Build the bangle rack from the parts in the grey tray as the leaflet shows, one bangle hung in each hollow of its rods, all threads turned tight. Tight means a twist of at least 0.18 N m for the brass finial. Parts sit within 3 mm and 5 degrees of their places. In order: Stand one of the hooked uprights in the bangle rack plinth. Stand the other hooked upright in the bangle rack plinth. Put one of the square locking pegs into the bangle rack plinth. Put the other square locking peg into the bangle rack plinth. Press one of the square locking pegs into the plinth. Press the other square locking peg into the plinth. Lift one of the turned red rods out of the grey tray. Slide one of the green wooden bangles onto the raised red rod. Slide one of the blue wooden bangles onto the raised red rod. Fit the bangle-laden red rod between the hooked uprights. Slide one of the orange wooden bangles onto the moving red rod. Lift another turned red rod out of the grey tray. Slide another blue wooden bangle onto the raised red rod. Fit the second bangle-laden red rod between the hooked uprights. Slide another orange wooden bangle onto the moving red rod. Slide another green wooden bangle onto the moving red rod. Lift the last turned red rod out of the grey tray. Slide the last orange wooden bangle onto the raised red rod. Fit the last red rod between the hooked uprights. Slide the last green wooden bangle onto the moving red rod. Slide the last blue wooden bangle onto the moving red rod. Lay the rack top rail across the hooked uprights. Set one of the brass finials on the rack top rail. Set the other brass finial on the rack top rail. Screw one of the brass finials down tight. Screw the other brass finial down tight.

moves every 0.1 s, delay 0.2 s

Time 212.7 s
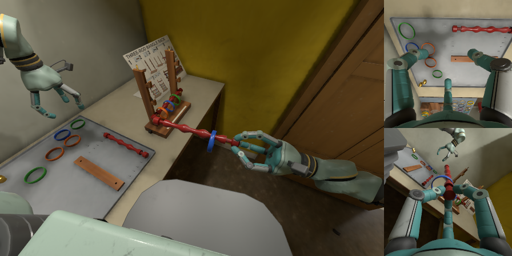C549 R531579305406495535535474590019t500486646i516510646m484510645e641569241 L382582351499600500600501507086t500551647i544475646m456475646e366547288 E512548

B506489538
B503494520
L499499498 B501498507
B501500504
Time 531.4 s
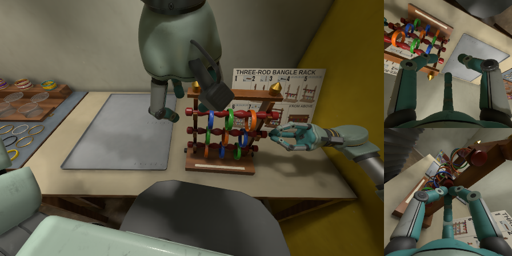C549 R569590322400500507507475596003t500491647i508505647m492505647e631594248 L497539300502597524438520424045t500531647i527484647m474485647e427483302 E510548

R492498500
R492498500
R494498499
R495499499
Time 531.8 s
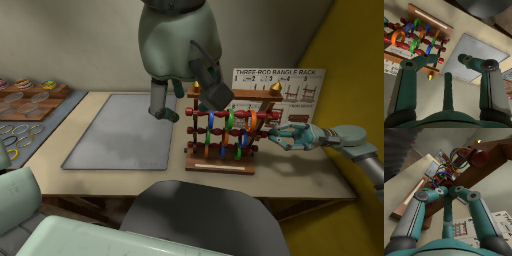C549 R567590323400500508507475596003t500491647i508505647m492505647e631595248 L497539300502597524438520424045t500531647i527484647m474485647e427483302 E510548

R498499499
R501499499
R505498499
R507498498
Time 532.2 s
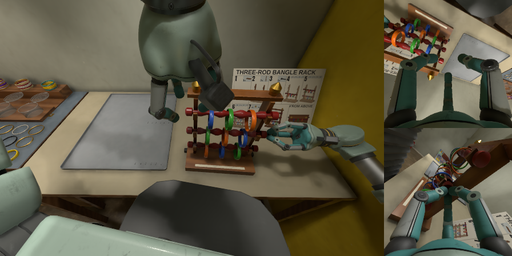C549 R566590323400500508507475596003t500491647i508505647m492505647e630595248 L497539300502597524438520424045t500531647i527484647m474485647e427483302 E510548

R508498498
hold
hold
hold
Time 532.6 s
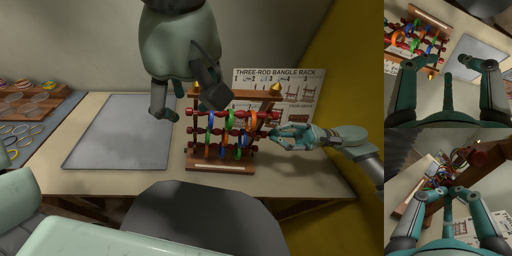C549 R569590323400500508507475596003t500491647i508505647m492505647e631595248 L497539300502597524438520424045t500531647i527484647m474485647e427483302 E510548

hold
R504499499
R509500499
R513509498
R513520497
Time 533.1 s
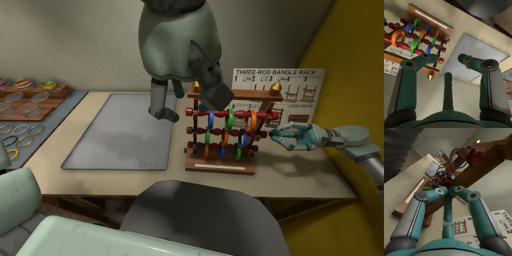C549 R570590323400500508508475596003t500491647i508505647m492505647e631594248 L497539300502597524438520424045t500531647i527484647m474485647e428483302 E510548

R508536498
R500547499
R491545500
R486536500
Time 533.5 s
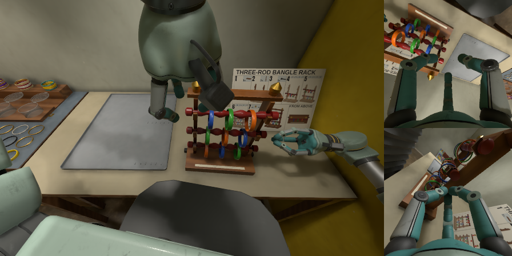C549 R574599322400500508508475596003t500491647i508505647m492505647e631595247 L497539300502597524438520424045t500531647i527484647m474485647e427483302 E510548

R486520500e490515503
R488508500
R492501499
hold
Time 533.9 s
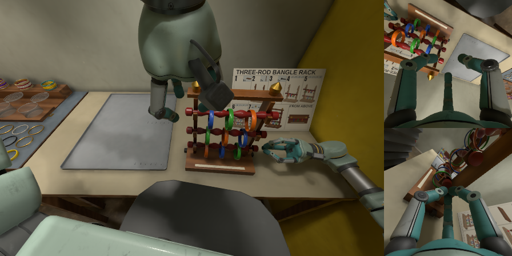C549 R570611322400500508508475596003t500491647i508505647m492505647e627601248 L497539300502597524438520424045t500531647i527484647m474485647e427483301 E510548

R498498499
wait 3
R497499499
R495499500
R492499500
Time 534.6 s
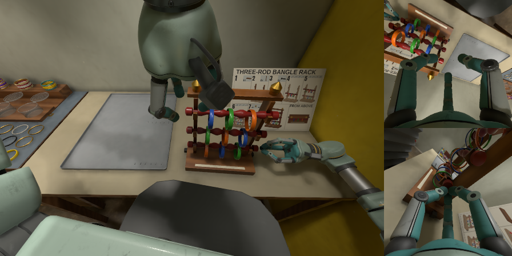C549 R569611323400500508507475596003t500491647i508505647m492505647e626602248 L497539300502597524438520424045t500531647i527484647m474485647e427483301 E510548

R492498500501500500500
R492498499
R494498499
R496499499
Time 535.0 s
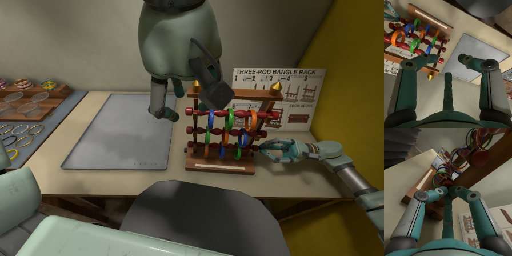C549 R567611323400500508507474596003t500491647i508505647m492505647e626602248 L497539300502597524438520424045t500531647i527484647m474485647e427483301 E510548

hold
R501499499
R505499499
R508498499
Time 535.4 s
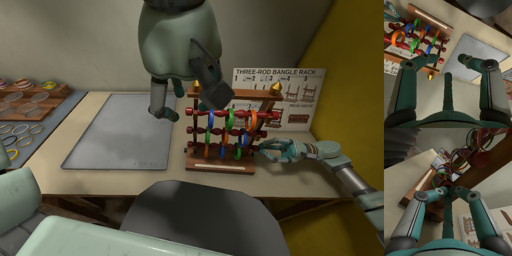C549 R566611323400500508508474596003t500491647i508505647m492505647e626603248 L497539300502597524438520424045t500531647i527484647m474485647e428483301 E510548

R508498498
hold
hold
hold
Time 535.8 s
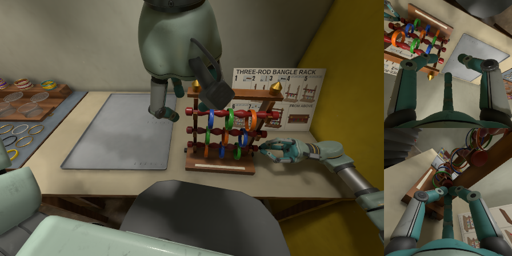C549 R569611323400500508508474596003t500491647i508505647m492505647e626602248 L497539300502597524438520424045t500531647i527484647m474485647e427483301 E510548

R504498499t500496500i504502500m497502500
R510496500502500499500t500487500i511506500m489506500
R517489506508498497500t500480500i518510500m482510500
R520478515516496494500
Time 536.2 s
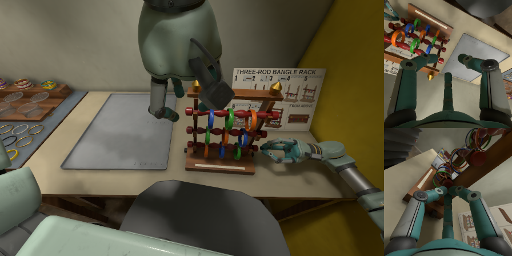C549 R570611322400500508508474596007t500488647i510506646m490506646e627602248 L497539300502597524438520424045t500531647i527484647m474485647e428483301 E510548

R519461527528493488500
R514447535537491483500t500497500
R508434535542490476500
R503428527541491471500
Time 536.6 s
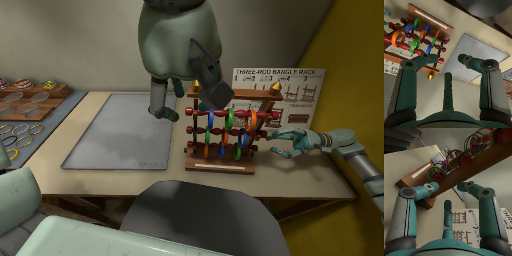C549 R577602329400508503499452588043t500470647i526515646m474515647e627596255 L497539300502597524438520424045t500531647i527484647m474485647e427483301 E510548

R499425507535494465500
R495426487526496460500
R490431466514498458500
R485437453504499457500
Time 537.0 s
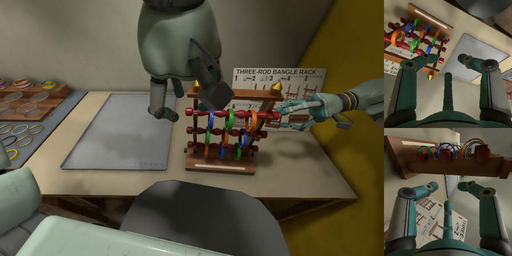C549 R579579336410543504466424555045t500469647i527515646m473515647e630577267 L497539300502597524438520424045t500531647i527484647m474485647e427483301 E510548

R480445444500498457500
R475449441500495458500
R470452441507491458500
R465454444514486459500
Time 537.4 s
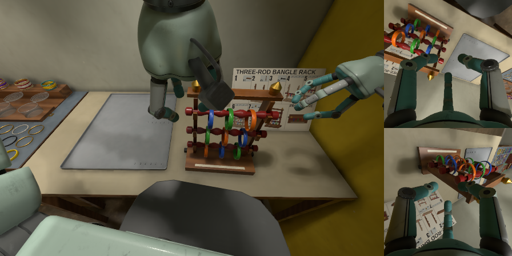C549 R575558321444582506429448548045t500469647i527515646m473515647e635553266 L497539300502597524438520424045t500531647i527484647m474485647e427483301 E510548

R462460449523483462500
R461466456528482467500
R468476467526484475500
R477484478520488483500
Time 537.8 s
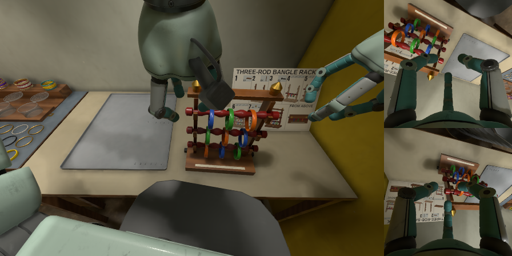C549 R564544302488597519406483528045t500469647i527515646m473515647e628527271 L497539300502597524438520424045t500531647i527484647m474485647e428483301 E510548

R487492489511493491500
hold
hold
R500498499500500501500
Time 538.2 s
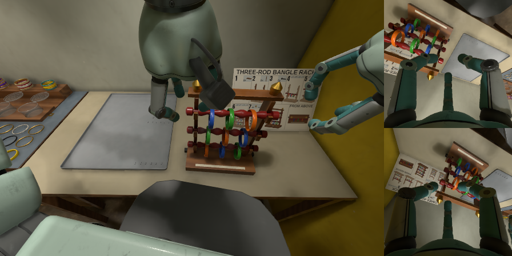C549 R557538295504591541401498513045t500469647i527515646m473515647e620511274 L497539300502597524438520424045t500531647i527484647m474485647e428483302 E510548

hold
hold
hold
hold
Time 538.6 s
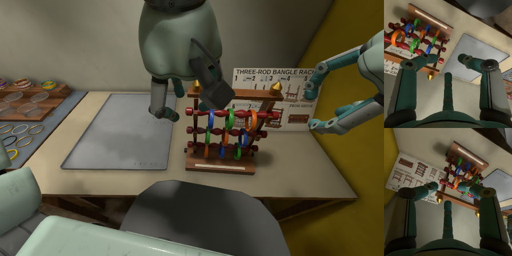C549 R557538295503591541401498513045t500469647i527515646m473515647e619510273 L497539300502597524438520424045t500531647i527484647m474485647e428483301 E510548

hold
hold
hold
hold
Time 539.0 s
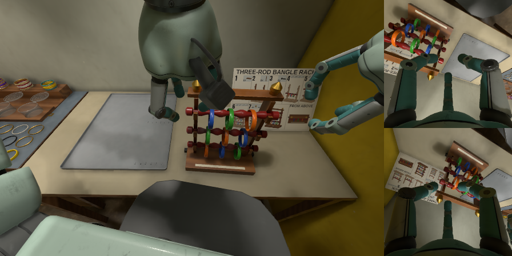C549 R557538295503591541401497513045t500469647i527515646m473515647e619511273 L497539300502597524438520424045t500531647i527484647m474485647e428483301 E510548

hold
hold
hold
hold
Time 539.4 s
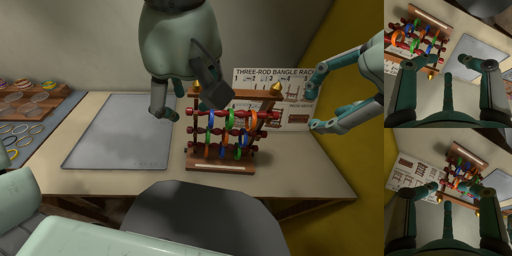C549 R557538295503591541401497513045t500469647i527515646m473515647e619511273 L497539300502597524438520424045t500531647i527484647m474485647e428483301 E510548

done
